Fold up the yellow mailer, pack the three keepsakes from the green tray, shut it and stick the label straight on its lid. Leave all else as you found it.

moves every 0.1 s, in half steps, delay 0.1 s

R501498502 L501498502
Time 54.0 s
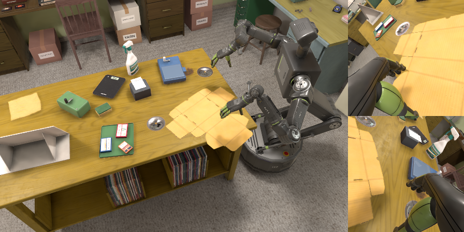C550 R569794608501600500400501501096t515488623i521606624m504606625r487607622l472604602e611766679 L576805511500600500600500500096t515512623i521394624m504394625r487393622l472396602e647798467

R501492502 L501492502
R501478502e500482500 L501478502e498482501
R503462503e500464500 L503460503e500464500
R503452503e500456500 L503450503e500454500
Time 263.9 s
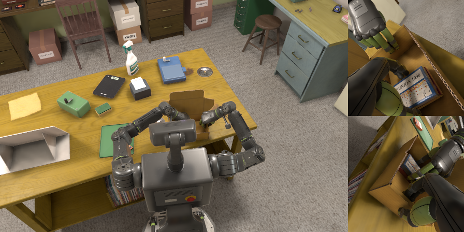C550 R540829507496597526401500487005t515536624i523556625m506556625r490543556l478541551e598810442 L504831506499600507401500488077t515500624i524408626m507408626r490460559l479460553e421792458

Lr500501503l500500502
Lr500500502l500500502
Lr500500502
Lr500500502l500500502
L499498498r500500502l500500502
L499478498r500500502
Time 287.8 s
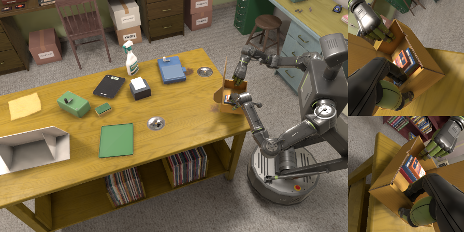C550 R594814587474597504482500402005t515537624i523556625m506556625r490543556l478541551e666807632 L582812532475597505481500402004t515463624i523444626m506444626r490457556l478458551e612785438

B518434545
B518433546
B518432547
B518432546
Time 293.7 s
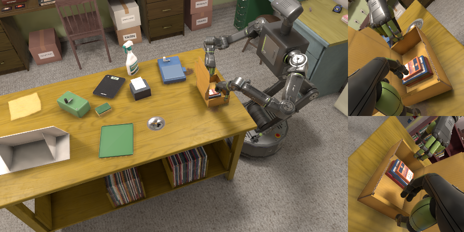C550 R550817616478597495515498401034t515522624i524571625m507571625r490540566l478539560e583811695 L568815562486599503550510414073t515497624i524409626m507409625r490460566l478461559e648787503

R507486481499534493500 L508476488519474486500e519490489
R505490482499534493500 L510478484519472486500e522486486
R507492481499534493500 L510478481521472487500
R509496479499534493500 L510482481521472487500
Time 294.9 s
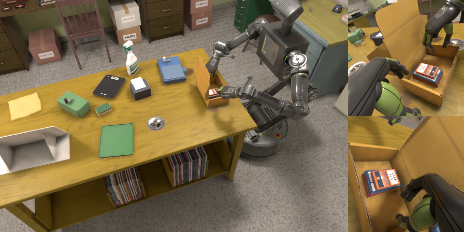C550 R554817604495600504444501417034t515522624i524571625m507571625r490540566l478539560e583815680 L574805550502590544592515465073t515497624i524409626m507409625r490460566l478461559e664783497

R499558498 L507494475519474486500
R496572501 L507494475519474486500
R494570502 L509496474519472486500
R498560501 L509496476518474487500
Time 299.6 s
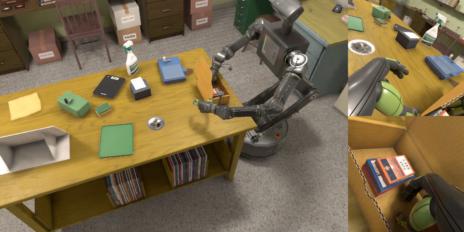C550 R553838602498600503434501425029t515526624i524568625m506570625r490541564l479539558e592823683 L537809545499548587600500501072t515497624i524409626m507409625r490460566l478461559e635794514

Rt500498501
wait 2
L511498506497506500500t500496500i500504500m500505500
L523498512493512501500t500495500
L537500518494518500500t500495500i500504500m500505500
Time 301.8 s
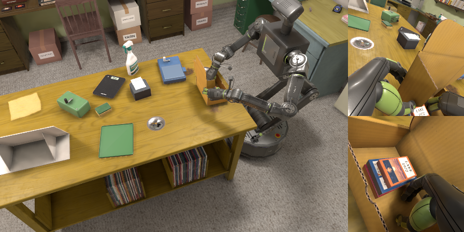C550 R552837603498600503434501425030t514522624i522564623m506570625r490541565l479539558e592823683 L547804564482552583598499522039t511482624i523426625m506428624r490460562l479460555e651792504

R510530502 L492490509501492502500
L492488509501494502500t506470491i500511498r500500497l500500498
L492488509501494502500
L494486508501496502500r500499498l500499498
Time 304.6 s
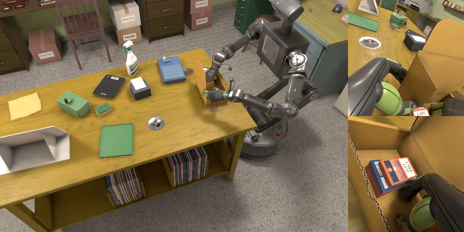C550 R553838603498600504434502425030t512523624i523567624m506570625r490541565l479539558e592823682 L547807562477552583596500526039t512481624i524426625m507427625r490457556l478458551e652792504

L491504508499534498500t500501500i500499500m500499500e466504516
L492506512499534498500t500503500i500497500m500496500
L493508517499536498500t501504499i500495500m500495500
L492506512500536500500t501503500i500496500
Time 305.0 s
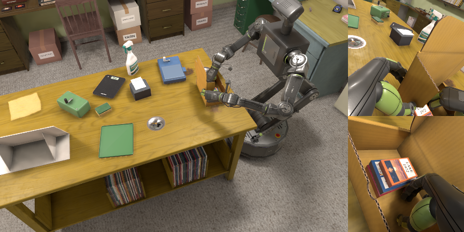C550 R553838603498600504434502425031t512523624i523567624m506570625r490541565l479539558e592823682 L546808564496552585600500505044t511484624i523424625m507425625r490457556l478458551e646793507

L492504509500534500500i500501500m500499500
L495504510500532500500t501501500i500502500
L498502507500520500500m500501500
hold
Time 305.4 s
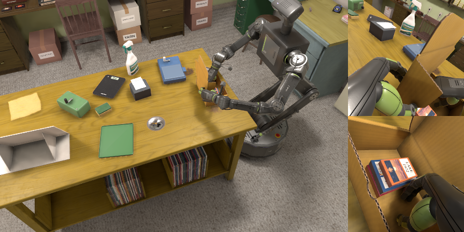C550 R553838603498600504434502425031t512523624i523567624m506570625r490541565l479539558e592823682 L546808565517551584598500480049t512487624i523423625m507423625r490457556l478458551e636795513

Lt503498500m500499500r500503510l501503509
Lt503493500i500502500m500501500r500503509l501503508
Lt503491500i500503500m500502500r500501505l501501504
Lr500499498
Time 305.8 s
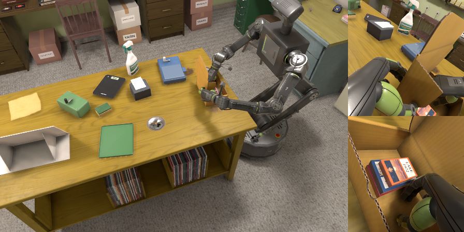C550 R553838603498600504434502425031t513523624i523567624m506570625r490541565l479539558e592823682 L546808565518551584598500479045t514484624i524424625m507424625r490460564l479461558e635795514

Li500504500m500503500r500500497l500500498
Lt501494500r500500497l500500498
Lt500495500r500500497l500500498
Lt500497500r500499498l500499498
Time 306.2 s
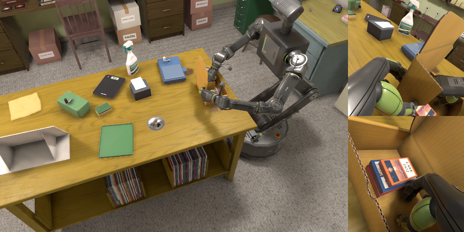C550 R553838603498600504434502425031t513523624i523567624m506570625r490541565l479539558e592823682 L546808565518551584598500479042t514483624i524424625m507427625r490459561l479460556e635795514

Li500503500m500499501
Lt500498500i500502500r500500501l500500501
L500500503500498500500t500494499i500505500m500501500r500500502
L498498504500496500500t500493499i500505499
L497498505500494500500t500492499i500506499m500503499
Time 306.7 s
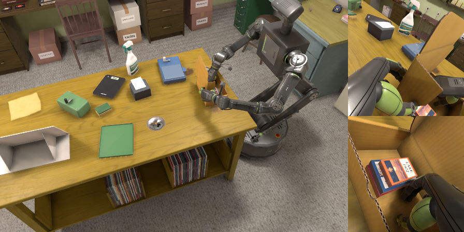C550 R553838603498600504434502425031t513523624i523567624m506570625r490541565l479539558e592823682 L546808565517551584598500481042t514483625i524425626m507427625r490459561l478460555e635795514

L497496505500494500500t501492499m500503499
L497496505500490500500
L497496505500486500500t501492499i500504500
L495496504500484500500
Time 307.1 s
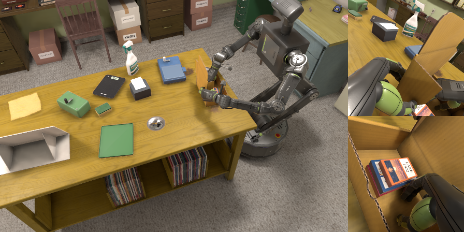C550 R553838603498600504434502425031t513523624i523567624m506570625r490541565l479539558e592823682 L545808566511551585599500487038t514481624i524428625m507430624r490459561l478460556e637795513

L495496507500482500500t500492499i500503500m500501500
L497496505500482500500i500503500
L497498505500482500500t500493499i500503500m500502500
L495498504500482500500t501492499i500503500r500500499e515490487
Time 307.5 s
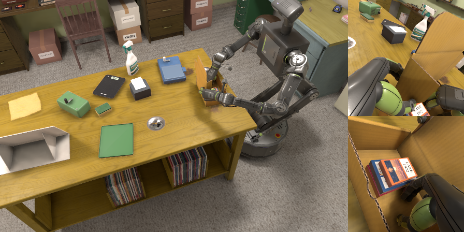C550 R553838603498600504434502425031t513523624i523567624m506570625r490541565l479539558e592823682 L544808567498552586600499503033t513478624i523431625m507431624r490459561l478460556e642795510

L494498505500482500500m500502500
L494498505498482501500t501492499i500503500m500502500
L495498504500482500500t501491498i500504499m500503500l501500499
L497498503500486500500t501491498i500505499m500504499r500500499
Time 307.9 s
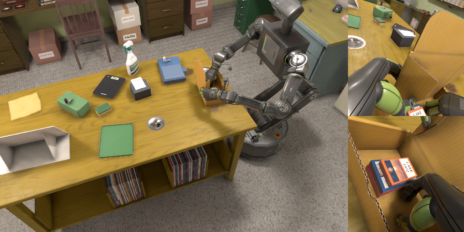C550 R553838603498600504434502425030t513523624i523567624m506570625r490541565l479539558e592823682 L542808568486552584599499516026t513474624i523433625m506434624r490459561l478460555e644792507

Lt501490498i500505499m500504499r500499498l500499498
Lt501490498i500505499m500504499
Lt501489498i500506499r499499498
Lt501488497i500506499m499504499l500500499
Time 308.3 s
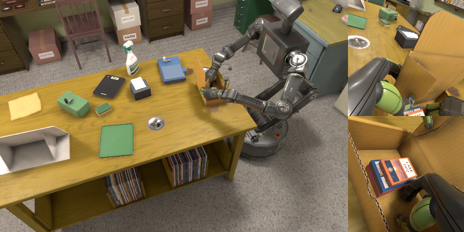C550 R553838603498600504434502425030t513523624i523567624m506570625r490541565l479539558e592823682 L542808568484552584598499519020t514472623i523436625m507436624r490458559l478459554e645792507

Lt501487497i500507499m499505499r500499498l500500498
Lt501487496i500507498m500506499l500499498
Lt500488496i499507498r500499498
Lt500489497i499506499m500505499
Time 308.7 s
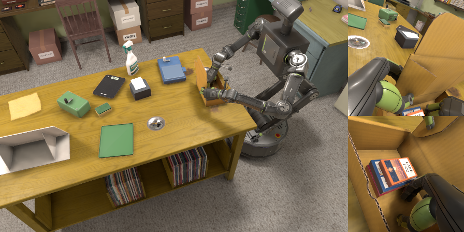C550 R553838603498600504434502425030t513523624i523567624m506570625r490541565l479539558e592823682 L542808568484552584598500519010t514466623i523440624m506441623r490457557l478459552e645792507

Lt500490497
Li500504499m500503499
Lt500490497i500505499m500504499
hold
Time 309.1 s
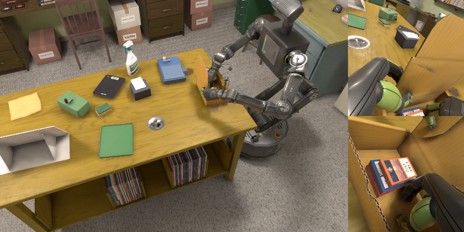C550 R553838603498600504434502425030t513524624i523567624m506570625r490541565l479539558e592823682 L542808568484552584598500519004t514463622i523443624m506443623r490457556l478458551e645792507

hold
Lt500489497i499505499m500504499
L500496500500502500500t500495498i500502499m500502499
L503496500500508500500t500500499i500500499m500500499
L504496499500514500500t500502500i500497500m500498500
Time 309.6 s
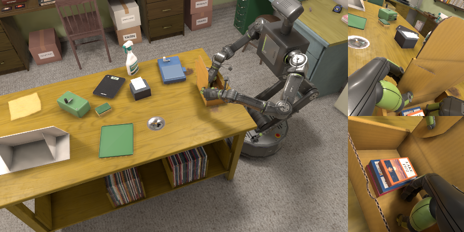C550 R553838603498600504434502425030t513524624i523567624m506570625r490541565l479539558e592823682 L542808568485552584598500518004t513463623i523444624m506444623r490457556l478458551e645792507

L503494497500518500500t500504500i500495500m500495500
L503494497500518500500t501510501i500489501m500488501r500501502l500501501
L504496499500518500500t502524500i501479501m500478501r500500504l501502505
L504498499500518500500t503528499i501471499m500475501r500501504l500501503
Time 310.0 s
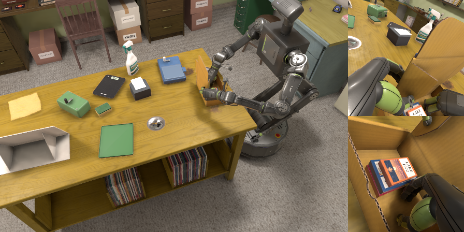C550 R553838603498600504434502425030t513524624i523567624m506570625r490541565l479539558e592823682 L544807567496552586600500505023t512473624i523434625m506435624r490457557l478459552e643793508

L503502497500518500500t503526498i500481500m500484501l501502504
L503502497500516500500t502518498i500493500r500503504l501502503
L502500499500516500500t500500501i500502501r500502504
L503500500499514498500t500492501r500501504l500500502
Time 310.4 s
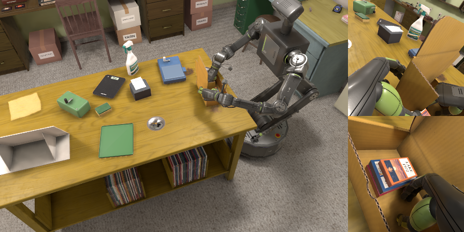C550 R553838603498600504434502425030t513524624i523567625m506570625r490541565l479539558e592823682 L545807566507551586600500492074t516502622i524412625m507415625r490459562l479462557e640794511

L504500499499514498500t499490502r500500502
L505500496500512500500t499492501r500500502l500500501
L502500493500510500500l500500501
L499502487496504501500t500498500
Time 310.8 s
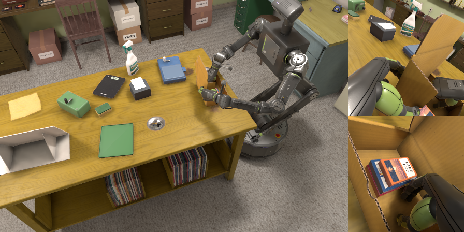C550 R553838603498600504434502425030t513524624i523567625m506570625r490541565l479539558e592823682 L546807566515551584598500482063t515493625i524414626m507415625r490460565l478462559e637794513

L498504473491496502500e505486488
L497504460490492501500
L495500451494492500500
L508496445491494502500
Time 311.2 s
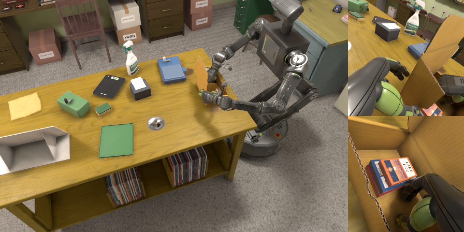C550 R553838603498600504434502425030t513524624i523567625m506570625r490541565l479539558e592823682 L546808559513556582599500485062t515492624i524414626m507415625r490460566l478461559e637792511

L538488443480498504500
L566482451470502505500
L581480472464504505500
L580482488467504505500
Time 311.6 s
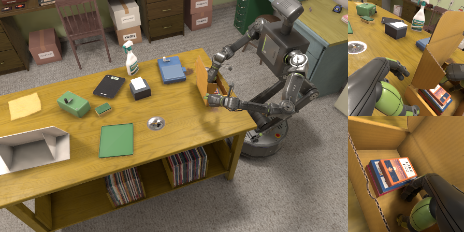C550 R553838603498600504434502425030t513524624i523567625m506570625r490541565l479539558e592823682 L556806547510569571599500486062t515492624i524414626m507415625r490460566l478461559e646788504

L567486500474504504500
L544492504483504502500e535476483
L518496503
L501498502
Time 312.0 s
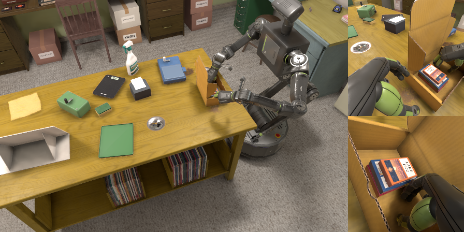C550 R553838603498600504434502425030t513524624i523567625m506570625r490541565l479539558e592823683 L569804546510581558599500483062t515492624i524414626m507415625r490460566l478461559e659782498

hold
L497500503500500500500
hold
hold
R503508503t502498500i501505501m500502501l500500501 L538498525486506502500t500488500i500511500m500512500
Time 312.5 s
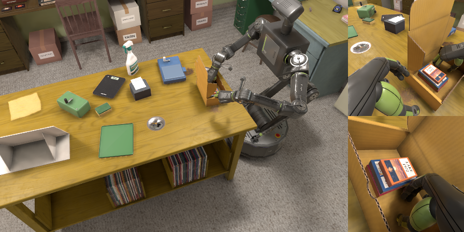C550 R553838603498600504434502425030t513524624i523567625m506570625r490541565l479539558e592823683 L569804546510581558599500483062t515492624i524414626m507415625r490460566l478461559e659781498

R503488500t502490501i501512501m500510501r500500501 L572500552473512505500
R505450503t502482500i501520501m500517500 L561500576471510507500t500489500i500512500m500512500
R506412510497500500500t501482500i500519500m500518500 L532502594474506507500t500497500m500505500
R507404518493502495500 L504504602476504505500t500498500i500504500m500503500
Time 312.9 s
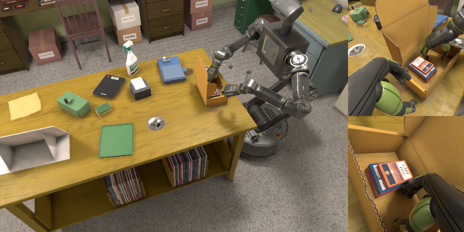C550 R554828603499600504434502425062t515509625i524585626m506586625r490541566l479539559e588820680 L580805561509591540597500477037t515480625i524427626m507428625r490460566l478461559e661779497

R508416522489506491500 L486504600477500504500t500500499
R506432534481510485500 L476504600477500504500t500492499i499505499m500504499r500500499l501499499
R504446547476512481500 L472506596477500504500t500498500i500502500m500501500r500499500l501499500e393496554
R499460559473514481500e510506545 L467508593477498504500t500493499i500503499m500503499r500500499l501499499e394492564
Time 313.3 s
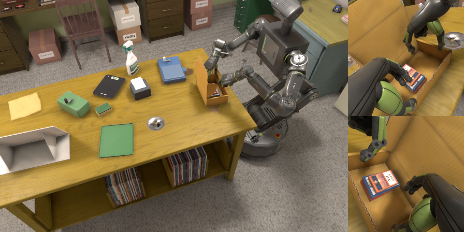C550 R555813610509599491429500429073t515503624i524590625m507591625r490541566l479539559e586817682 L574807581507597523597498477029t515475624i523432625m506431625r490460565l479461559e639780506

R494468566472514480500e511498567 L460512591478498506500t500502500i500497500m500498500r500500501l500500501e398492575
R488474569472514480500e518500566 L454518588478498506500
R485480568473514478500 L451524577477498504500m500498501
R485486568473512478500 L446538563477500504500
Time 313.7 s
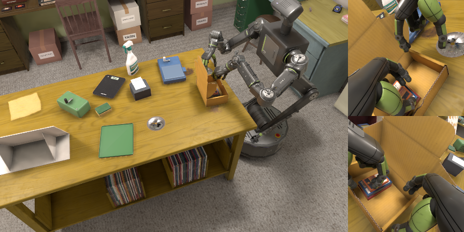C550 R553807622521594471422498437073t515503624i524590625m507591625r490541566l479539559e588818693 L565811597505600508598497479032t515476624i523429625m507429625r490460566l479461559e623778518

R483488568474512480500 L444550546478500506500
R483490568473514481500 L463566524
R486494566473514481500 L487574506497500503500
R488496550481510485500 L499572496
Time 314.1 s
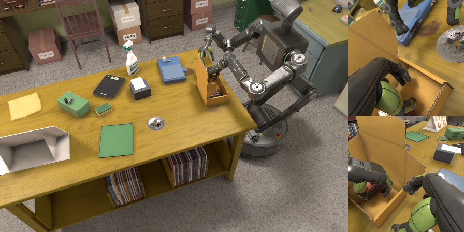C550 R549805636530581450416498446073t515503624i524590625m507591625r490541566l479539559e595821702 L555823606503600496598496479033t515477624i523429625m507429625r490460566l479461560e612780533

R492498533488506489500 L500566494
R496498517493504495500 L502556496e508524501
L502542499
L502524499
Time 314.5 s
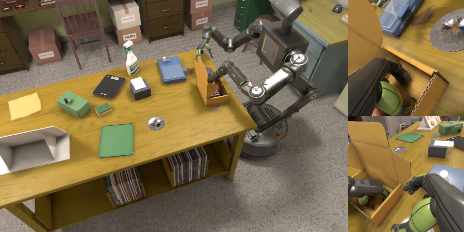C550 R547804642533574442414500450073t515503624i524590625m507591625r490541566l479539559e600823705 L554836605501600496598498479031t515477624i523431624m506430625r490460566l479461560e614788534

L506522498m500499500
Lt500500501
Li501496502m500498501
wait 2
Li502495501m500498500
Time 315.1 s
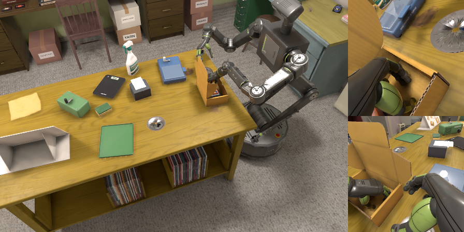C550 R548804642533575442414499450073t515503624i524590625m507591625r490541566l479539559e599823705 L554836605501600497598499480032t515477624i523432625m506429625r490460566l479461560e614788534

Li502494501
R500498497
R499498496 Lt500501500i502493502
hold
Li502492502
Lm500501500
Li501491502
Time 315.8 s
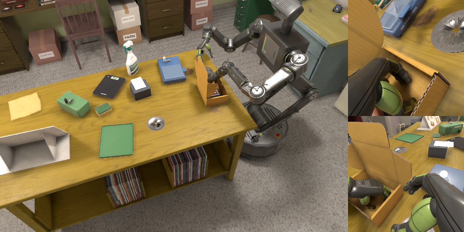C550 R548804642533575442414499450073t515503624i524590625m507591625r490541566l479539559e599823705 L554836605500600497598499480032t515477624i524432625m506428625r490460566l479461560e614789534

R476502491496504495500 Li501490502
R435508477488510492500 Lt499501500
R406514468482514492500e469498450 Li502489502
R399516466482516492500
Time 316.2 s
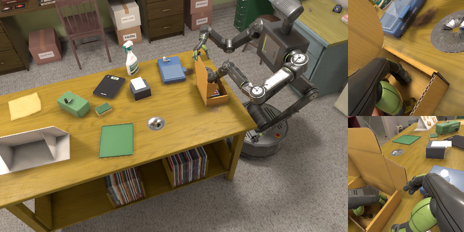C550 R539805638533570436411500454073t515503624i524590625m507591625r490541566l479539559e597822702 L554836605500600497598499480032t515477624i523432625m506429625r490460566l479461560e614789534

R403516465484512490500 Li502488502
R413514467486506493500 Lt499501501
R426514464489500496500 Li502487502
R436514457490494498500 Lt499502501
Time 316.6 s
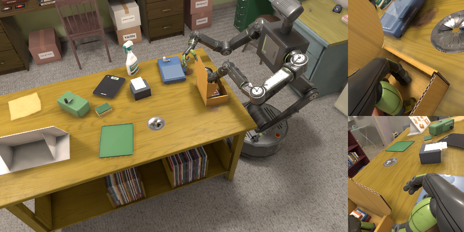C550 R519808630533560427409501459073t515503624i524590625m507591625r490541566l479539559e589819691 L554836605500600497598499479031t515476624i523431625m506429625r490460566l479461560e614789534

R458512446492492497500 Li502487501
R488510434492490497500
R502506445493494498500 Li503486501
R503502473 Lt499504500
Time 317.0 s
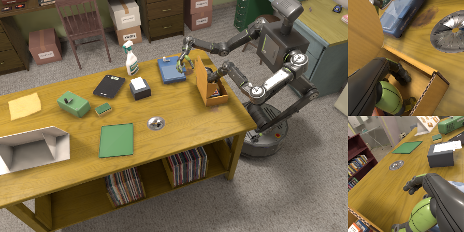C550 R513811617540553425412501453073t515503624i524590625m507591625r490541566l479539559e582813680 L554836605501600497598499479032t515476625i524428625m506429625r490460566l479461560e614789534

R502500496500500500500 Li502489502
Lt499504500
Lt500499500i500495501
L509524495t501492499i498505499m500503499r500500499l500500499
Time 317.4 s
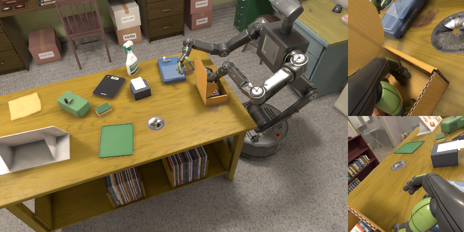C550 R513811617540553425412501453073t515503624i524590625m507591625r490541566l479539559e582814680 L554836606499600498598500479040t514479625i525420626m506429625r490460566l479461560e614789534

R503498500500498500500t500506500i500494500m500494500 Lt501486497i498509498m500505498r500500497l500500497
R521498506497488500500t500512500i500488500m500488500 Lt502480496i498514498m500508498l501500497
R540498510496478498500t500512500i500488500m500488500 Lt503477494i498517498m499508498r500500497
R553498509499476498500t500503500i500499500m500499500 Lt501489497i499511499m500505499r500500497l501499498
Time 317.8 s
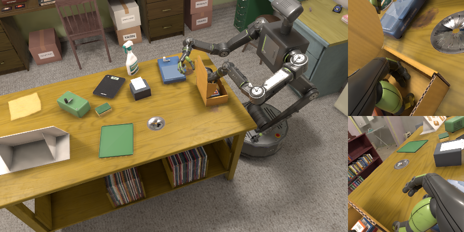C550 R516811618545552427415500448057t515511625i524582625m506583626r490541566l479539559e582814680 L553836606499600498598500479018t516464622i524426624m506435623r490460564l479461557e614789534

R555498505500476500500t500507499i500497500m500497499r500500499l500500499 Lt499517503i500500501m500492502r500500502l500500502
R545498500500482500500t500499500i500499500m500498500r500500501l500500501 Li501495503r500500502
R524498497t500504500i500495500m500494500r500500499l501500500 Lt499517504i501493504l500500503
Rt501509499i500492499m500492499r500500497l501501498 Lt499513503i501492504r500500502l500500502
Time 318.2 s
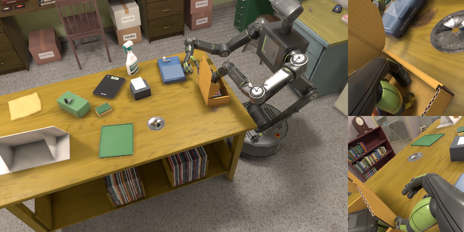C550 R526810619555551434423500436046t514518624i524578625m506579625r490541566l478539559e584816682 L554837606500600497598500479021t516469622i523435624m506431624r490460564l479461558e614789534

Rt501499500i500499500m500499500r500500501l501500500 Lt499510502i502490503m500497501
R502498499t500495500m500502500l500500501 L502500499500500500500t499510502i502488503m500499501
Rt500491501r500500502 Lt499509501i502487502
Rt500492501 Lt500504500i501488501m500501500
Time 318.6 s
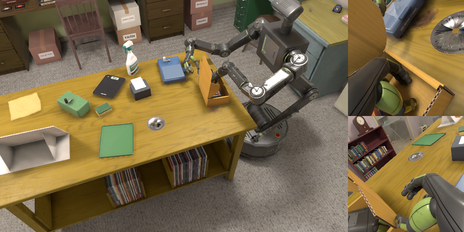C550 R526811619556551435424500435042t515519624i524576625m506576625r490541566l479539559e584816682 L554836606500600498598500479036t515480625i524430627m506428626r490460566l479461560e614789534

Lt501498499
R503498500t500495501 Lt501496499
Lt500496500
R507498499 L505506496i500496500
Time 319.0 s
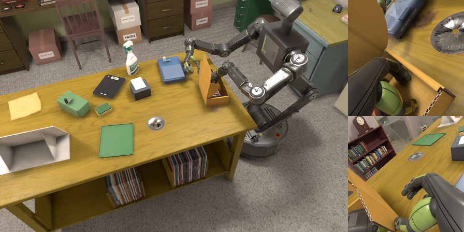C550 R526810619556551434424500436046t515516625i524577625m507577625r490541566l479539560e584816682 L554836606499600498598500479037t515479624i524426626m506429625r490460566l479461560e614789534

R520500496501496502500 L509516492496498495500i500497500
R535500491501492502500t501496500 L513524491495498494500i500498500
R541500483 L512526492i499499500
R537496473 L509526492t501500500i499500500
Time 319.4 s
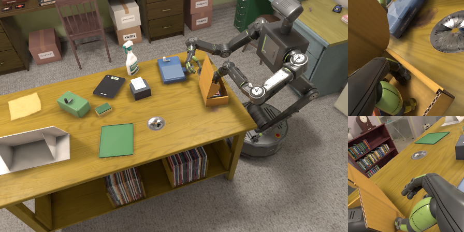C550 R531811619557552437426500433046t513517625i524577625m507577625r490541566l479539560e586817683 L555836606499600497598500479036t514477624i524425626m506429625r490460566l479461560e614789534

R528496465499502498500t503496500 Li499501500
R515494460499504498500t504498500 L506526492498500494500
R504494456 Li500502501
R497494460t505502500 Lt503498500
